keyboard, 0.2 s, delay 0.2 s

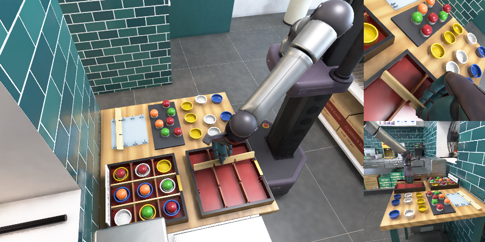R 139 765 458, 10 94 -34, -36 35 87, 0, tips 16 40 124, 21 56 126, 3 54 125, -13 51 121, -28 51 109. Base. Camera 831, 0 77 64, 100 0 0

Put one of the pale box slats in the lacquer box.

> a1 f2 s1 j1
